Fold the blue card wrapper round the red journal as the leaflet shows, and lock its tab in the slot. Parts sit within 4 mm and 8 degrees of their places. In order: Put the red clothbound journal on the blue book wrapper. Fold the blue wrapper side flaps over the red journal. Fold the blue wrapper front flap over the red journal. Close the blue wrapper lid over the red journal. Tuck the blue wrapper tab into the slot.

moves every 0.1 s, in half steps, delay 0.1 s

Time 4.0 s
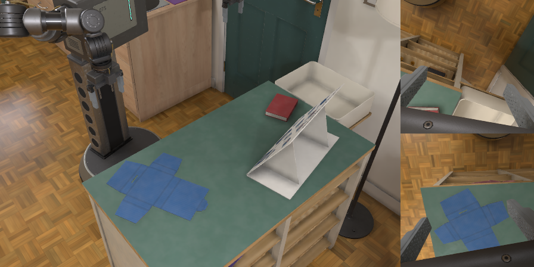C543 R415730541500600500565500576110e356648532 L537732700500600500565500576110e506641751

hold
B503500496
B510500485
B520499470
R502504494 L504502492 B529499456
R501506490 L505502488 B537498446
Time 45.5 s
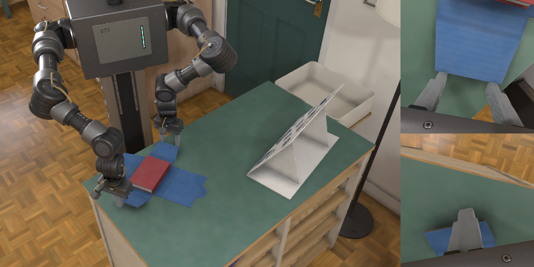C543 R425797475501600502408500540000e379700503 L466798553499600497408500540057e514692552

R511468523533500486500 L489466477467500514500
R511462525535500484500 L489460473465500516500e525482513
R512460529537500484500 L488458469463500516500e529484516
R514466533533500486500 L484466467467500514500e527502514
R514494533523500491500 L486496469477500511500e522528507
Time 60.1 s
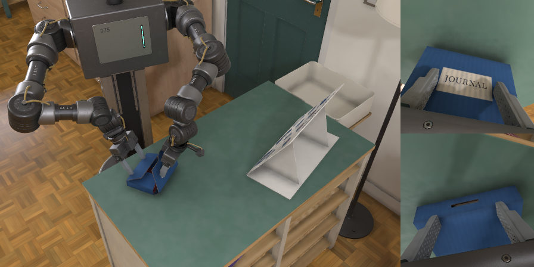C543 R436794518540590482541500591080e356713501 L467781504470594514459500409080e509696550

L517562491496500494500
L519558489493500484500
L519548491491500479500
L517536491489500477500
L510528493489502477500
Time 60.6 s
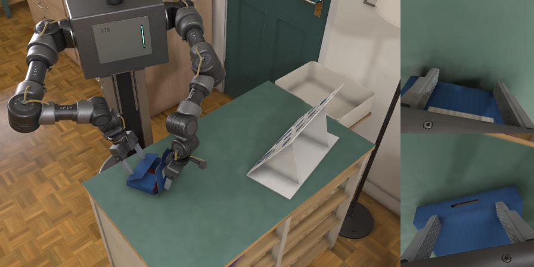C543 R436794518540590482541500591080e357713501 L471798502475596512459501409080e505705549

L506524494491500479500
L504516498493500486500
hold
hold
hold
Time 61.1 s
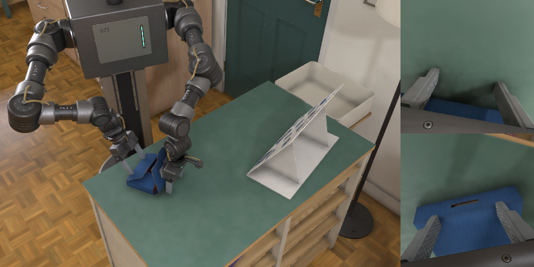C543 R436794518540590482541500591080e357713501 L472802502489599505459500409079e503706549

L496504502
L492502504502500502500
L488500505504500506500
L490498503505500510500
L492494502507500514500
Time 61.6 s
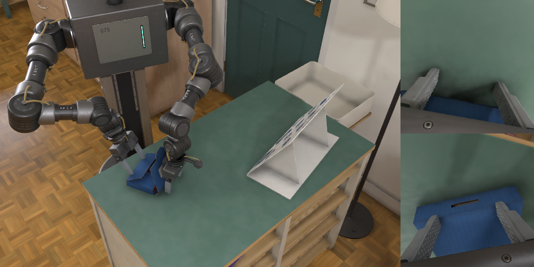C543 R436794518540590482541500591080e356713501 L471802503487599506459500409080e503706549

L494490502507500516500
L494490502507500516500
L492490504507500516500
L486490505507500516500
L484490505507500514500
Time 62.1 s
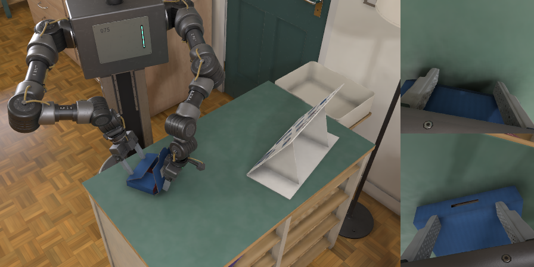C543 R436794518540590482541500591080e356713501 L468799504472595512459500409080e505707549

L482492505505500512500
L482494507504500508500
L482496507
L484496505502500502500
L490488503
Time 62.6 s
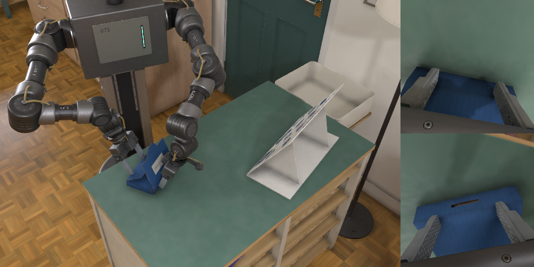C543 R436794518540590482541500591080e356713501 L464797505465592516459500409080e506707549

L492476504
L482464507
L469458512
L455456520
L445460525
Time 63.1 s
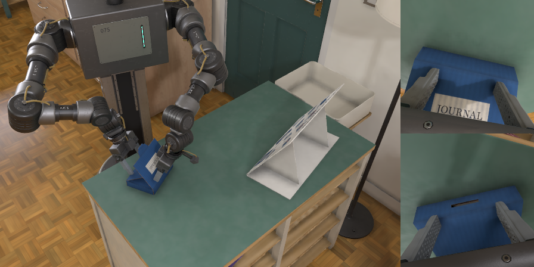C543 R436794518540590482541500591080e356713501 L459789507465592516460500409080e508703550

L438468527
L441478525
L459500518
L477518509
L492528502
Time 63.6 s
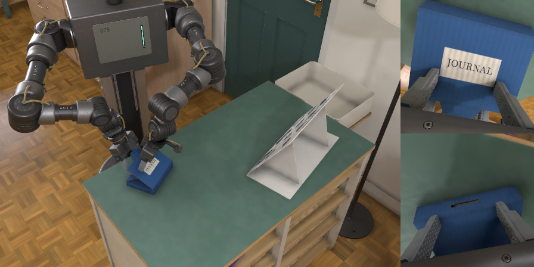C543 R436794518540590482541500591080e356713501 L446784514465592516460500409080e507701549

R498508498 L496526500
R496506498 L496526500
R494504500 L498524500
R488500501 L500522500
R482496505 L502520498
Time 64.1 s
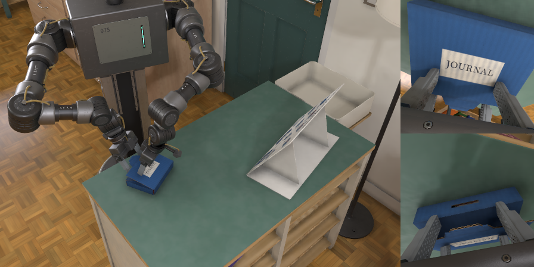C543 R435794518539590483541500591080e356713501 L445790514464592516459500409079e506705549

R476488507 L502518498
R470484502 L502516498
R465486486 L502514500
R464494468 L502514500
R470502460 L500514500
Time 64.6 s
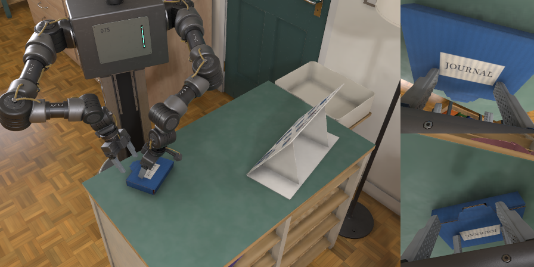C543 R428791517539591483541500591080e350711501 L445793514464592516459500409080e505708549

R480510463 L500516500
R489508473 L500518500
hold
hold
hold
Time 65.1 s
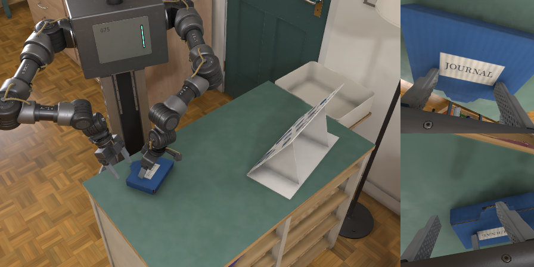C543 R424792511539591483541500591080e341711502 L445793514464592516459500409080e505708549

hold
hold
R502504496
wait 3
R498510496
R498518496
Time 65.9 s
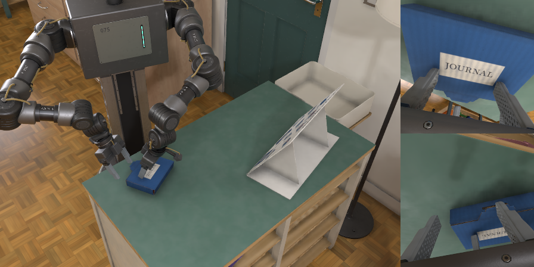C543 R424793511539591483541500591080e342711502 L445793514464592516459500409080e505708549

R498520498
R500518498
R502516496
R504516496
R506514494
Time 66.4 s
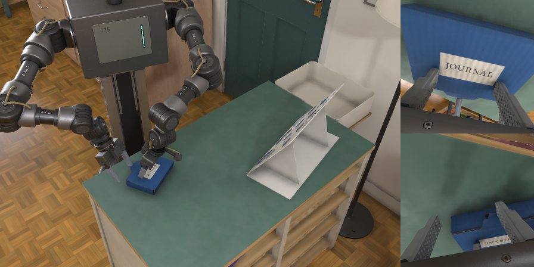C543 R424797511539590483541500591080e341715503 L445793514464592516459500409080e505708549

R510512495
R512508493
R512506493
R512504493
R510502495
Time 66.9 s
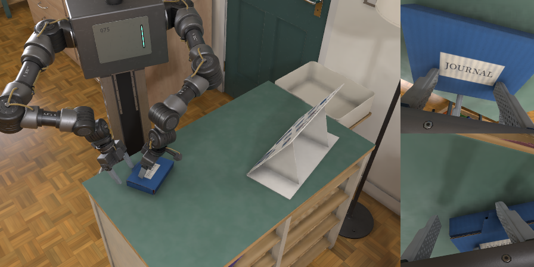C543 R425799510539591483540500591080e342716503 L445793513465592516459500409080e505708549

R504500508e506496498
R501498524e508496498
R512500543e528502498
R527502550 L500516500
R536500532 L502506500
